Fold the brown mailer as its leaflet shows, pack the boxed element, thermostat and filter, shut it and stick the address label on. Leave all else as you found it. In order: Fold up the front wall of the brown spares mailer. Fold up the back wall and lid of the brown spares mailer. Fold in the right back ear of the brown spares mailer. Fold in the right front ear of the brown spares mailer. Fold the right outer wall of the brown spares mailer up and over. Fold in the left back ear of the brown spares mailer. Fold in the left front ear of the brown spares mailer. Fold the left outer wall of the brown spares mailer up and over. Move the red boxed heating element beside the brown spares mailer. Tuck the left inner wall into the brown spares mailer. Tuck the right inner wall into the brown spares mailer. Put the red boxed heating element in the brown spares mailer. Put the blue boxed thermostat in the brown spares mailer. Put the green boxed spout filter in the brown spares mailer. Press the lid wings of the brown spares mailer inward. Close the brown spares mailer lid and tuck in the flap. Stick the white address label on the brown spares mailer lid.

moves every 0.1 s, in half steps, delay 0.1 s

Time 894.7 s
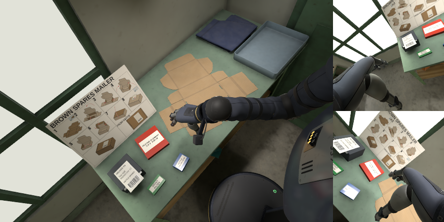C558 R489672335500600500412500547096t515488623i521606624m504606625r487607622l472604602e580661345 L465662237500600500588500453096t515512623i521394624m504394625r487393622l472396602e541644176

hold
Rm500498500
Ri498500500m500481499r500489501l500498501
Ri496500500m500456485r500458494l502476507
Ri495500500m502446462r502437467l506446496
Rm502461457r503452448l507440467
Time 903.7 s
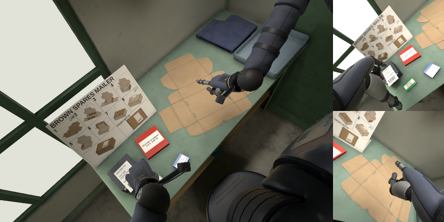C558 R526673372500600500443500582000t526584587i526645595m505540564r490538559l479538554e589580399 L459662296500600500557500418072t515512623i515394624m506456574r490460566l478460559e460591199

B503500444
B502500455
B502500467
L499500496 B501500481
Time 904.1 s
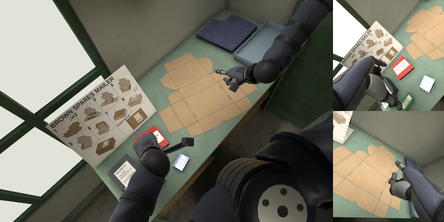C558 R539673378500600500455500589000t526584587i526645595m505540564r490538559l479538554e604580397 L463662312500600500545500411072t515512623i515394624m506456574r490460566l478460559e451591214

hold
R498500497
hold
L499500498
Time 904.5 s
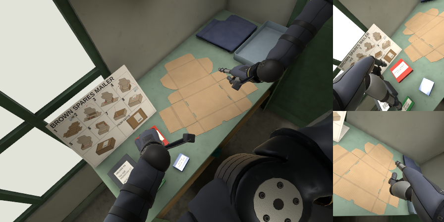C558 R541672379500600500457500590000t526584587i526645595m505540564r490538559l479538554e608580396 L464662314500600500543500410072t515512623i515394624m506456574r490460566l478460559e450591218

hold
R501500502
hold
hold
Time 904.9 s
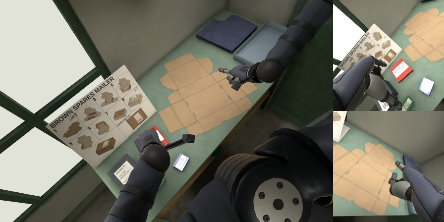C558 R541673379500600500457500590000t526584587i526645595m505540564r490538559l479538554e607580396 L464662314500600500543500410072t515512623i515394624m506456574r490460566l478460559e450591217

R500502500 L500502500
R500510500e500510500 L500510500e500510500
R500526500e500526500 L500524500e502526499
R500540500e500540500 L500540500e498536501
R500550500e500548500 L500550500e496542505
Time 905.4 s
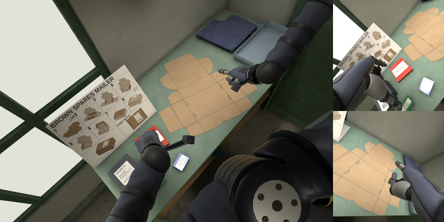C558 R541676379500600500457500590000t526584587i526645595m505540564r490538559l479538554e607586396 L463666314500600500544500410072t515512623i515394624m506456574r490460566l478460559e450596217

R500552500e500550500 L501552502e498546504
R500542500e500542500 L501542502e498540501
R500536500e500536500 L500536500e500536500
R502536499e500536500 L502538499e500536500
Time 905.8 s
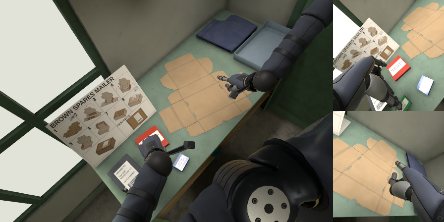C558 R541687379500600500457500590000t526584587i526645595m505540564r490538559l479538554e607595396 L463676314500600500543500410072t515512623i515394624m506456574r490460566l478460559e449605218

R502532499e500534500 L502534499e500534500
R500536500e500536500 L500536500e500536500
R500536500e500536500 L500536500e500536500
R500532500e500532500 L500530500e502534499
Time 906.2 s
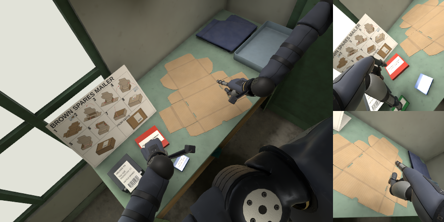C558 R541693379500600500457500590000t526584587i526645595m505540564r490538559l479538554e607601396 L464683314500600500543500410072t515512623i515394624m506456574r490460566l478460559e449610218

R500526500e501528502 L500524500e502534496
R500514500e503518500 L500516500e504530495
hold
hold
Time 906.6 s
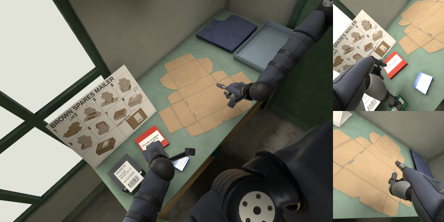C558 R541699379500600500456500590000t526584587i526645595m505540564r490538559l479538554e607607396 L463688314500600500543500410072t515512623i515394624m506456574r490460566l478460559e450618217

hold
L500500500
hold
hold
Re503502500 Le504510495
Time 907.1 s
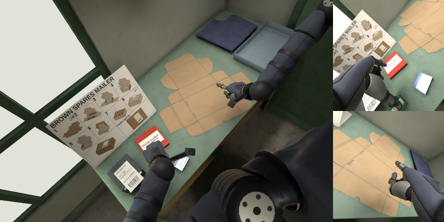C558 R541699379500600500457500590000t526584587i526645595m505540564r490538559l479538554e607607396 L463688314500600500543500410072t515512623i515394624m506456574r490460566l478460559e450618217

Re503504500 Le505516494
hold
hold
hold
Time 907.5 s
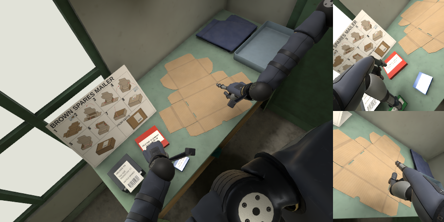C558 R541699379500600500457500590000t526584587i526645595m505540564r490538559l479538554e608607396 L463688314500600500543500410072t515512623i515394624m506456574r490460566l478460559e451620216

hold
hold
Le508520491
Le519540485
Le525550483
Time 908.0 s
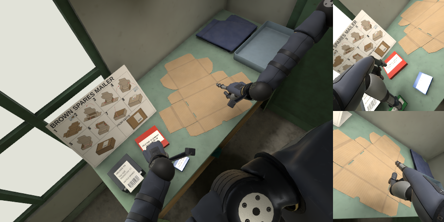C558 R541699379500600500457500590000t526584587i526645595m505540564r490538559l479538554e608607396 L463688314500600500543500410072t515512623i515394624m506456574r490460566l478460559e452624215

Le528552484
Le532558486
Le536562488
Le540564493
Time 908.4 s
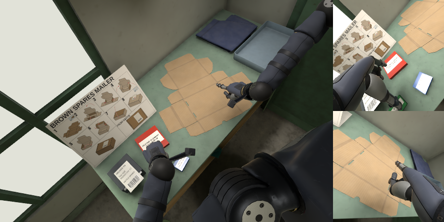C558 R541699379500600500457500590000t526584587i526645595m505540564r490538559l479538554e608607396 L463688314500600500543500410072t515512623i515394624m506456574r490460566l478460559e459636212

Le545568493
Le549570498
Le551570504
Le553570510
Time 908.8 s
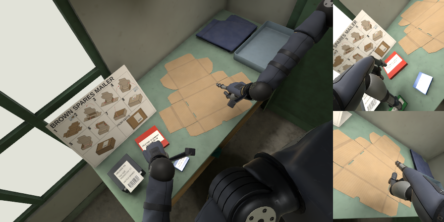C558 R541699379500600500457500590000t526584587i526645595m505540564r490538559l479538554e608607396 L463688314500600500543500410072t515512623i515394624m506456574r490460566l478460559e469651212

R508502514496498498500e524504502 L500506520t500493502i500507502e528564534
R528502544490492493500e569502505 L498516564496502498500t500488502i500511502e463540576
R543504570484488489500e601502504 L498526600493504498500t500489501i500512501
R549504584484486489500e596496497 L494528615493504498500t500490499i500511495
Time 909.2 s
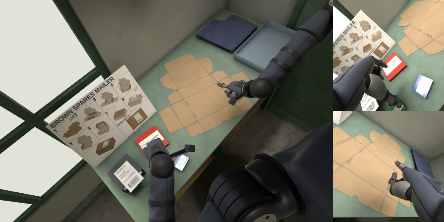C558 R545699384504600495453506588000t526584587i526645595m505540564r490538559l479538554e620608396 L463690322501600498542498409058t515503625i515404626m506456574r490460566l478460559e465661226

R550504582483484488500e582496493 L498530617493504498500t500492494i500510490
R549500578483484488500 L500528616493504498500t500490488i501512483
R551502577483486488500e551490491 L499530614495502496500t500489484i500507489
R549504578483486488500e544502492 L497530615495502496500t500495491i500503493
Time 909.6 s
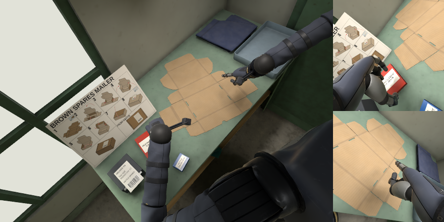C558 R555700399513598485446520582000t526584587i526645595m505540564r490538559l479538554e632606395 L463696344502600493540492409039t516492619i516419615m506456574r490460566l478460559e462668248

R549506581483484488500 L498532617496504498500t500497495i500500499e519524621
R549506581483484488500 L498530617496504498500t500497499i501503499m500500499
R549508578483486488500 L497534615495504496500t500500499i500501499m500500501
R547518572484486489500 L498538612495502496500t500497499i500502499m500501500
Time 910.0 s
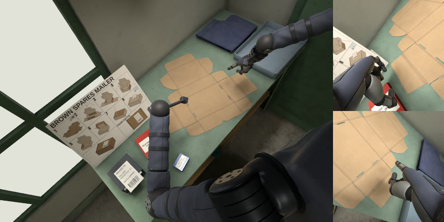C558 R566701416524594474440535572000t526584587i526645595m505540564r490538559l479538554e638607394 L463703368504599488537487408030t516485609i516422608m506456574r490460566l478460559e465673274

R544538557487486490500 L500556596496502498500t501499498i500499500m500500501
R532562536491490492500 L504582565t500499498
R519566515495494496500 L504588532500502500500i500499500
R508540501499498498500e484518502 L502554509
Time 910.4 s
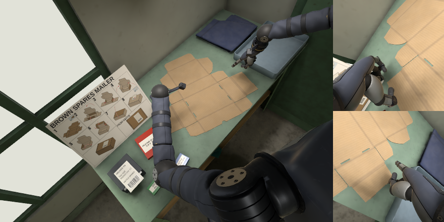C558 R576711428533588467437547562000t526584587i526645595m505540564r490538559l479538554e634616395 L463717389506598483535482408028t516483607i516423608m506456575r490460566l478460559e472672295

R502510499e491498502
Re500500500 L500502497
hold
hold
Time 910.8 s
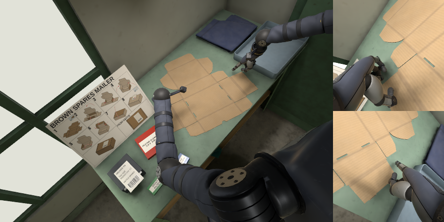C558 R576714428533588467437547562000t526584587i526645595m505540564r490538559l479538554e633616395 L463721390506599484534483408028t516483607i516423608m506456575r490460566l478460559e473672295

Le492494499
L500500500e473480498
Le456468498
Le452462499
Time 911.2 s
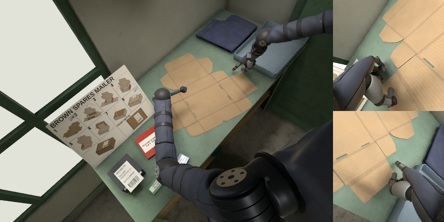C558 R576714428533588467437547562000t526584587i526645595m505540564r490538559l479538554e633616395 L463721390506599484534483408028t516483607i516423608m506456575r490460566l478460559e468669295

L500500500e453458501
Le458456504
Le460454507
Le464454509
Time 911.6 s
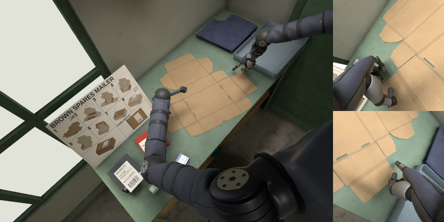C558 R576714428534588467437547562000t526584587i526645595m505540564r490538559l479538554e633616395 L463721390505599484534483408028t516483607i516423608m506456575r490460566l478460559e461662295

Le467454510
Le471452512
Le475452514
Le479452519
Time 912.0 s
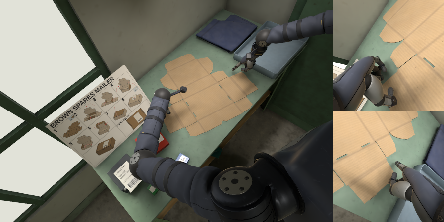C558 R576714428534588467437547562000t526584587i526645595m505540564r490538559l479538554e633616395 L463721390506599484534483408028t516483607i516423608m506456575r490460566l478460559e453649298

Le482452519
Le485450519
Le489450521
Le491452522
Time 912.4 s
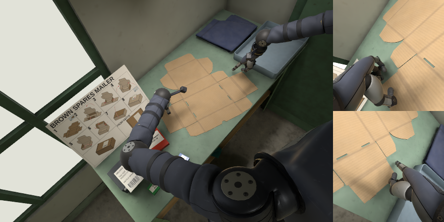C558 R576714428534588467437547562000t526584587i526645595m505540564r490538559l479538554e633616395 L463721390506599484534483408028t516483607i516423608m506456575r490460566l478460559e449639303

L502500499e494452525
Le498452527
Le502450529
Le506452531
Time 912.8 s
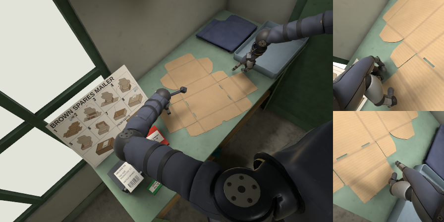C558 R576714428534588467437547562000t526584587i526645595m505540564r490538559l479538554e633616395 L463721390506599484534483408028t516483607i516423608m506456575r490460566l478460559e448631306

Le507462525
hold
hold
L500500500
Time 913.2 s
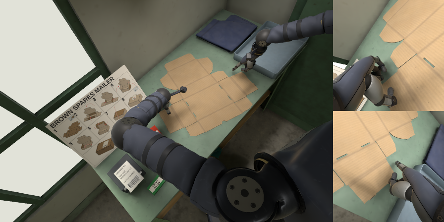C558 R576714428533588467437547562000t526584587i526645595m505540564r490538559l479538554e633616395 L463721390506599484535483408028t516483607i516423608m506456575r490460566l478460559e449623311

hold
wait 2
R500498500 L500498500
R500498500e501500502 Le497500500
Re501506502
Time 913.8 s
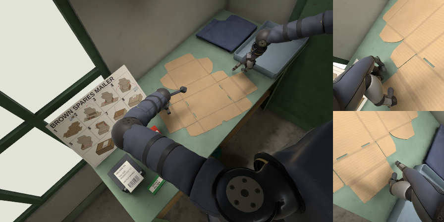C558 R576713428533588467437547562000t526584587i526645595m505540564r490538559l479538554e633616395 L463721390506599484534483408028t516483607i516423608m506456575r490460566l478460559e449624311

Re506508501 Le495506496
Re507508500 Le494508495
Re509512498 Le494512495
Re509514498 L500496500e492512493
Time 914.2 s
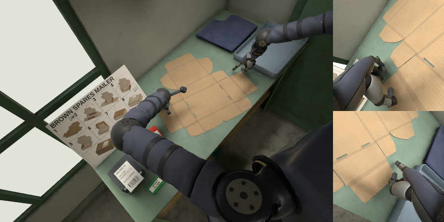C558 R576714428534588467437547562000t526584587i526645595m505540564r490538559l479538554e635618395 L463721390506599484535483408028t516483607i516423608m506456575r490460566l478460559e448625310

R500498500e509514498 Le492514493
Re509516498 Le492516493
Re510518497 Le493514490
Re510520497 Le494516492
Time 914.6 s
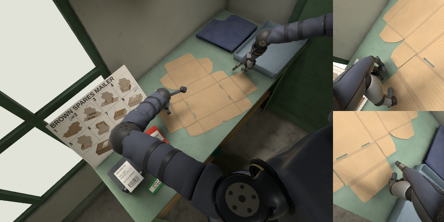C558 R576714428533588467437547562000t526584587i526645595m505540564r490538559l479538554e636621394 L463721390506599484535483408028t516483607i516423608m506456575r490460566l478460559e447628309

Re509516498 Le492512493
Re508520497 Le494518492
Re509522496 Le493520490
Re511524494 Le493522490
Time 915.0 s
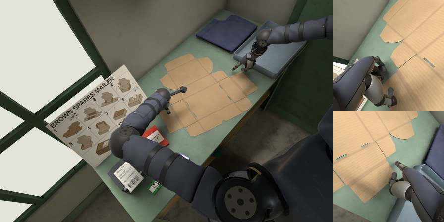C558 R576714428533588467437547562000t526584587i526645595m505540564r490538559l479538554e639625394 L463721390506599484534483408028t516483607i516423608m506456575r490460566l478460559e445631307

Re509526496 Le496520491
Re509526496 Le496522491
Re508526497 Le496522491
Re505522496 Le497520492
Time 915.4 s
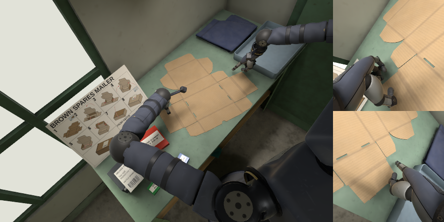C558 R576713428533588467437547562000t526584587i526645595m505540564r490538559l479538554e641630393 L463721390506599484535483408028t516483607i516423608m506456575r490460566l478460559e444636305

Re505522496 Le497520492
Re505524496 Le497522492
Re505524496 L500500500e498520494
Re505524496 Le498520494
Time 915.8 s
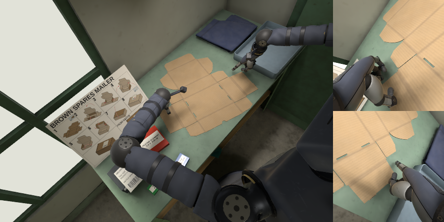C558 R576713428533588467437547562000t526584587i526645595m505540564r490538559l479538554e643636392 L463721390506599484535483408028t516483607i516423608m506456575r490460566l478460559e443641303

Re503522498 Le501520494
Re502520496 L500500500e499518496
Re500518497 Le499516496
R500500500e500512497 L500500500e500512497
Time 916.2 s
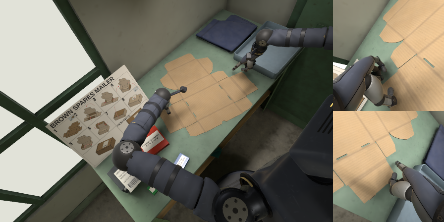C558 R576713428533588467437547562000t526584587i526645595m505540564r490538559l479538554e643640391 L463721390506599484534483408028t516483607i516423608m506456575r490460566l478460559e443644302

R500502500e500510500 Le500510497
Re500508500
hold
hold
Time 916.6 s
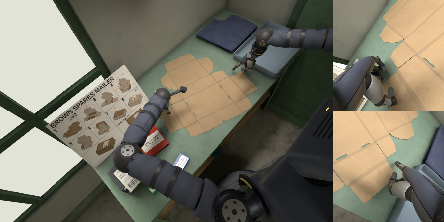C558 R576714428534588467437547562000t526584587i526645595m505540564r490538559l479538554e644642391 L463721390506599484534483408028t516483607i516423608m506456575r490460566l478460559e443647301

hold
R500514497 L500514500
R500528497500498500500 L499528498
R502534499 L499536498
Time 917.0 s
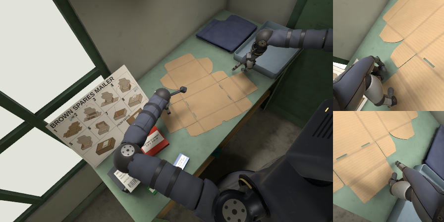C558 R576715428533588467437547562000t526584587i526645595m505540564r490538559l479538554e644643391 L463723390506599484534483408028t516483607i516423608m506456575r490460566l478460559e443648302

R500532500 L499532498
R499520498 L502520499
Ri501501498
Ri502504494 L502510499
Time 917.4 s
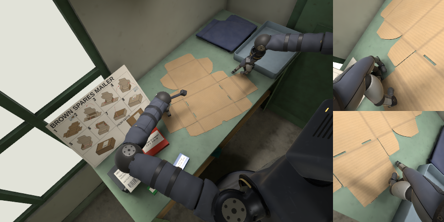C558 R576720428533589468436546562000t526584587i526646595m505540564r490538559l479538554e644645391 L463727390505599485535484408028t516483607i516423607m506456575r490460566l478460559e443650302

Ri504505493
R500504500i505505493 L502508496
R504500492i504504493 L506506488i499499502
R508496481i501501498 L510502477i499499502
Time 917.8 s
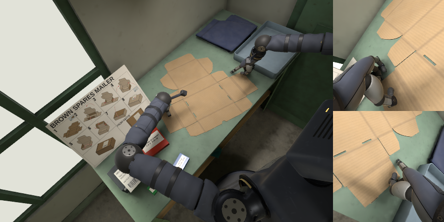C558 R576720428533589468436546562000t526584587i530650588m505540564r490538559l479538554e644645391 L463727390506599485535484408028t516483607i516423606m506456575r490460566l478460559e443650301

R513494475i498499502 L516502465497498500500
R515496473500498500500i497496506 L520504457497496500500
R515498473500496500500i497496506 L522504456497496500500i500500501e493492480
R517500472499496498500i497494507 L522504456499496498500e492488476
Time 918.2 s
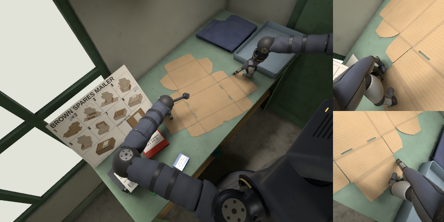C558 R579720423534589468436546561000t526584587i528648591m505540564r490538559l479538554e649645389 L466727383506599485536484408029t516483607i516422608m506456575r490460566l478460559e441649297

R517502472497496500500i497492509e520494490 L523504457e493496480
R517502472497496500500i497491510 L523504457497496500500i500500501
R517502472499496498500i499490511 L523504457
R517500477499496498500i501492508 L523502460497498500500i500501501
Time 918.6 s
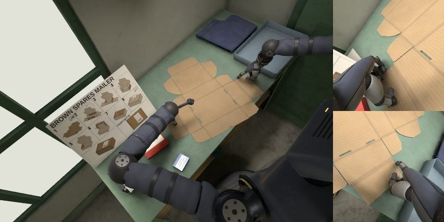C558 R582719417534589469434546559000t526584587i524642599m505540564r490538559l479538554e654644387 L471727374506599485539484409029t516483607i516422608m506456575r490460566l478460559e439648292

R510488487i504495505 L513488478497498500500
R500476500499496498500i506500500 L505472494
R487478502500480503500i505506494 L525456476502502499500
R478488494500464507500i500506493 L557450449504504499500i500500499e497474472
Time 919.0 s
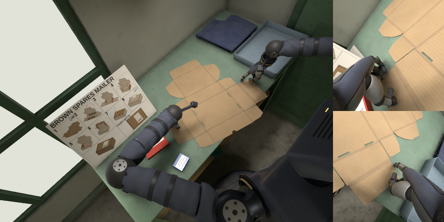C558 R584716415535589470431546556000t526584587i529638602m505540564r490538559l479538554e655643386 L474723370507599484540483410028t516483607i516423609m506456575r490460566l478460559e438646288

R478496487502456509500i497503496 L586458452510508503500e503478498
R478496487502454509500 L605472473514510505500e511486532
R480498490502454509500 L615486493515512503500e520492560
R480502490502454509500 L615496503518514504500e533494580
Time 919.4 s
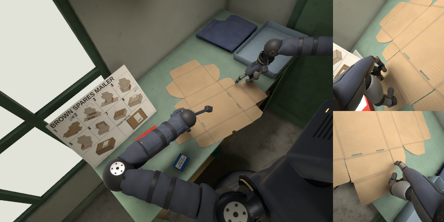C558 R579715413537591482416542535000t526584587i527643597m505540564r490538559l479538554e654644387 L490715362504600491535490407028t516483607i516423608m506456575r490460566l478460559e439643290

R479500489502454509500 L618496506518516504500e542498591
R478500487502454509500 L618496503518516504500e550504595
R478504487502454509500 L616496504518516504500e562506598
R480510487502454509500 L615496506520514503500e575508599
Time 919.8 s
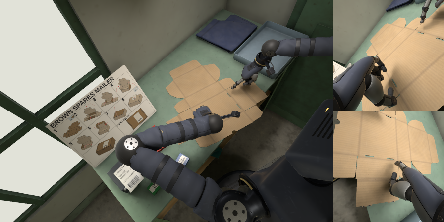C558 R575715411536593496407536504000t526584587i527643597m505540564r490538559l479538554e653646388 L514714363501600504525504403028t516483607i516423608m506456575r490460566l478460559e448642308

R483528491502458509500 L616496507520514503500e585510596
R486544491502464509500 L616498504521514504500e599516593
R491540494499478506500 L615500506521516504500e603518582
R496528498500492503500 L611508501522514506500e610524575
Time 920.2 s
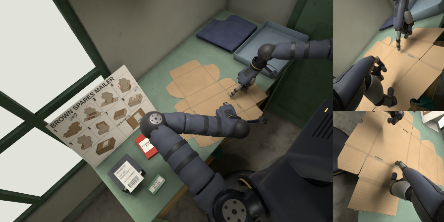C558 R570722410529596508408530474000t526584587i527643597m505540564r490538559l479538554e650651390 L542713365499598521513521403028t516483607i516423608m506456575r490460566l478460559e472645334

R499522498 L597534492529512505500
R502522499i499500501 L577554482534510505500e600586549
R502522499i499498503 L543540485523504500500e555578523
Ri499496506 L512516493509500498500e516532508
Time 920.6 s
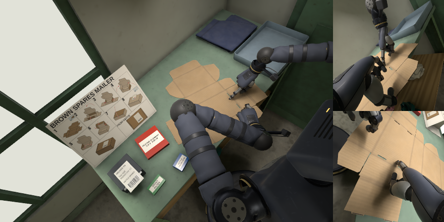C558 R570725410525596508408526472000t526584587i527647593m505540564r490538559l479538554e651652389 L562720364498591540503540409028t516483607i516423608m506456575r490460566l478460559e492659344

Ri499491511
Ri499488513
Ri500490511
Ri501492508
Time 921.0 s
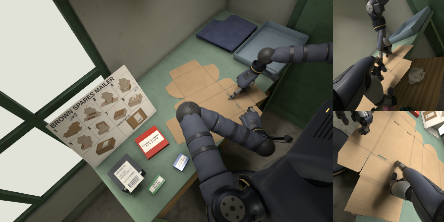C558 R569725409523597507407525472000t526584587i526645595m505540564r490538559l479538554e651653389 L562721363498591542504542410028t516483607i516423608m506456575r490460566l478460559e492659344

Ri501493507 L498502504
Ri501494506 L498502504
Ri501492508
Ri500491509
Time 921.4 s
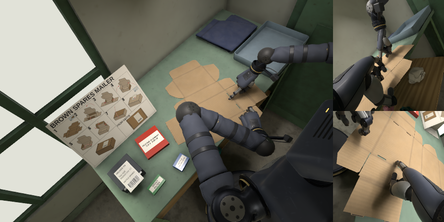C558 R569725409523597507407524472000t526584587i527644595m505540564r490538559l479538554e651653389 L562721364498591542504542409028t516483607i516423608m506456575r490460566l478460559e492660344

Ri499489511 L498500501
Ri499489512
Ri499490511 L497508502500502500500e493508498
L494520505e480534493
Ri499490511 L492530506500502500500e474550489
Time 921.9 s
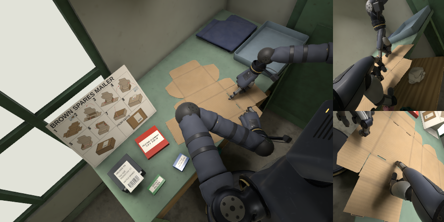C558 R569725409523597507407524472000t526584587i527644596m505540564r490538559l479538554e651653389 L561723364499591542503542409028t516483607i516423608m506456575r490460566l478460559e490663343

Ri499489511 L492532506503502500500e480554487
Ri499491509 L492528509506502501500e479550486
Ri499496504 L489522518504500499500e477544483
Ri500497503 L488514524e473538481
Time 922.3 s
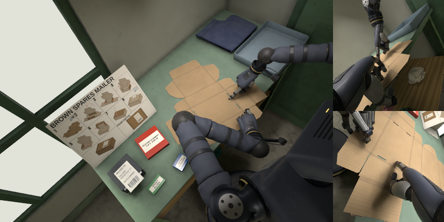C558 R569725409523597507407524472000t526584587i527644596m505540564r490538559l479538554e651653389 L560729366499590545502545411028t516483607i516423608m506456575r490460566l478460559e485673340

L486506528502500499500e467530480
Ri500495505 L487494522e475516484
Ri500493508 L491482512497500500500
Ri500490510 L498472507494500499500
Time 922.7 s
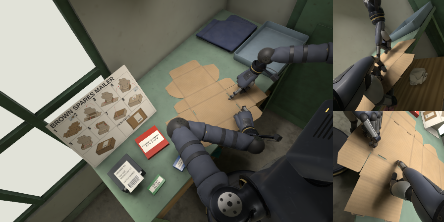C558 R569725409524597507407525472000t526584587i527645594m505540564r490538559l479538554e651653389 L557728370499590544503544410028t516483607i516423608m506456575r490460566l478460559e480677337

Ri500488512 L498468507492500499500
Ri500488512 L497468510487500500500
Ri500491510 L494468512484500499500
Ri500493508 L490468520483500501500
